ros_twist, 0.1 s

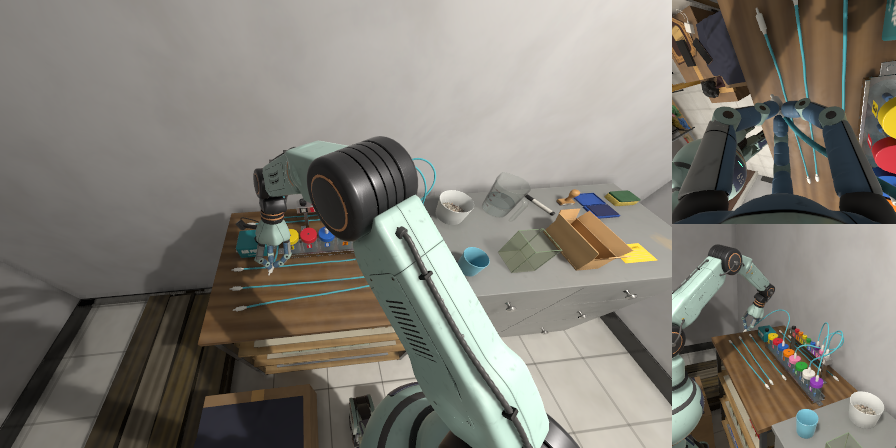R 422 350 947, -32 15 -93, 67 -67 -34, 6, tips 0 -15 145, 10 0 143, -9 0 143. Base. Head -6 50. Camera 47 202 1552, 64 -7 -77, -11 -99 0

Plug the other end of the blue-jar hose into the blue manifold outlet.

twist: {linear: {x: 0.157, y: -0.142, z: 0.127}, angular: {x: -0.52, y: -0.29, z: -0.20}}
gripper: {position: 0.005}
thumb: {thumb_x: 0.000, thumb_y: 0.000, thumb_z: 0.000}
index: {index_x: 0.000, index_y: 0.000, index_z: 0.000}
middle: {middle_x: 0.000, middle_y: 0.000, middle_z: 0.000}
cmd_vel: {linear: {x: 0.000, y: 0.000}, angular: {z: 0.00}}
head: {pan: 0.00, tilt: 0.00}
